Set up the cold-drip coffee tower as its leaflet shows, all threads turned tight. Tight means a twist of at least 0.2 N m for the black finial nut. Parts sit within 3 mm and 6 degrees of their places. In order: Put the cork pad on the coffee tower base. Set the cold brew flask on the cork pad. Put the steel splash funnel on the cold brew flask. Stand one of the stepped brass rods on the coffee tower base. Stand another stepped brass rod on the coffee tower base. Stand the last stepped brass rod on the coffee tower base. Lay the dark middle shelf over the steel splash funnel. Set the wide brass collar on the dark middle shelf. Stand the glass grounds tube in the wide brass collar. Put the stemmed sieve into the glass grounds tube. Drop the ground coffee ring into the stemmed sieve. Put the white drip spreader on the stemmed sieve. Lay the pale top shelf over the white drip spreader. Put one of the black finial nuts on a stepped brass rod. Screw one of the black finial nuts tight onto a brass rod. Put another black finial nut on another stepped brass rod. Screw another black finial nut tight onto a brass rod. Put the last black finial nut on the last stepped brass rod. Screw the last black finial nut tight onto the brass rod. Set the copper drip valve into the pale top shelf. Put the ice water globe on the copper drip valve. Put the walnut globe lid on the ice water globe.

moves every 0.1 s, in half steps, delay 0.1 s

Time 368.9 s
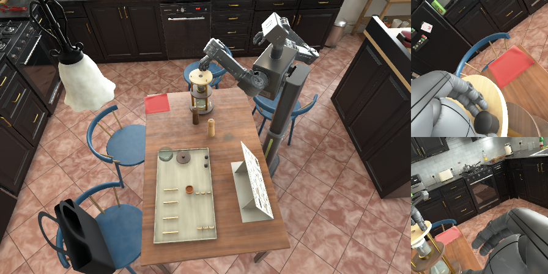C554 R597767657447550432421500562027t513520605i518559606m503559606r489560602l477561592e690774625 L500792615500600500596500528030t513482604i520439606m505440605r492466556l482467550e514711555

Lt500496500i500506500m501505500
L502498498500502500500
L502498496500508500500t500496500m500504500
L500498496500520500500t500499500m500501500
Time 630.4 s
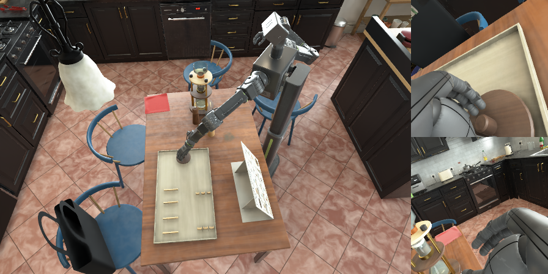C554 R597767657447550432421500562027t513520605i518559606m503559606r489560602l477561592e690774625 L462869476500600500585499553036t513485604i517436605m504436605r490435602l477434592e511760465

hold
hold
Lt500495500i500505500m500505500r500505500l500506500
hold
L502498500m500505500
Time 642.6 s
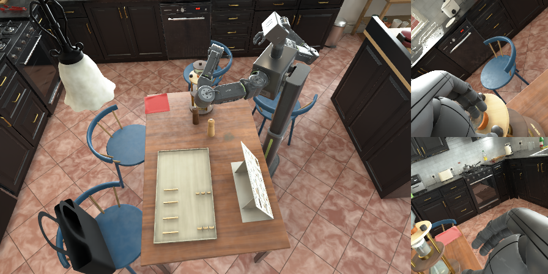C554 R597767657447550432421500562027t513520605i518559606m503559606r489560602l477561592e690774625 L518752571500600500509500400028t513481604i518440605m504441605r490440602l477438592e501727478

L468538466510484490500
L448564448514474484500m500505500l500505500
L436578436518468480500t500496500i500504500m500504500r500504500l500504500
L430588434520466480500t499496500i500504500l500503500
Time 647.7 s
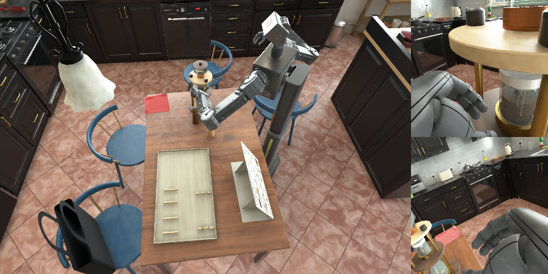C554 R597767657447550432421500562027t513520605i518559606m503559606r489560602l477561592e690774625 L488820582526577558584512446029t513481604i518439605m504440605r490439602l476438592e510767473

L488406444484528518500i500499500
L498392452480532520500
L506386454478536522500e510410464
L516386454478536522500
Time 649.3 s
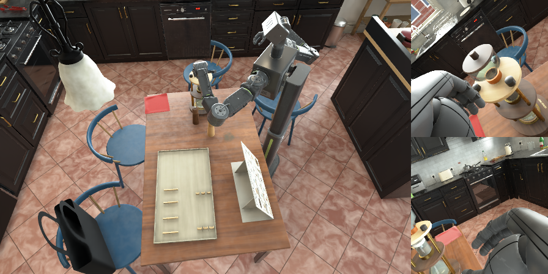C554 R597767657447550432421500562027t513520605i518559606m503559606r489560602l477561592e690773625 L496759547503600503517503401040t513487604i518434605m504435605r490434602l476433592e518734454

L504512498496506502500
hold
L502500498
hold
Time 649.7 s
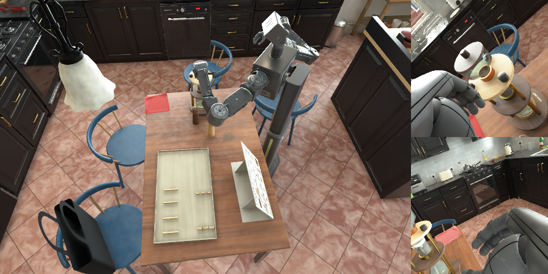C554 R597767657447550432421500562027t513520605i518559606m503559606r489560602l477561592e690773625 L496761546500600500511500401040t513487604i518434605m504435605r490434602l476433592e517734454

hold
hold
hold
hold
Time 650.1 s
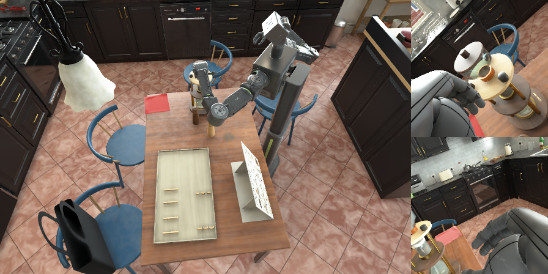C554 R597767657447550432421500562027t513520605i518559606m503559606r489560602l477561592e690773625 L497761546500600500511500401040t513487604i518434605m504435605r490434602l476433592e517734454

hold
hold
hold
hold
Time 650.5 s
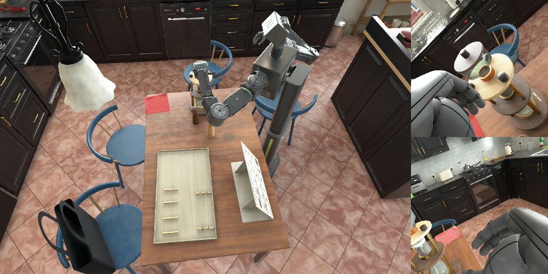C554 R597767657447550432421500562027t513520605i518559606m503559606r489560602l477561592e690773625 L496761546500600500511500401040t513487604i518434605m504435605r490434602l476433592e517734454

done
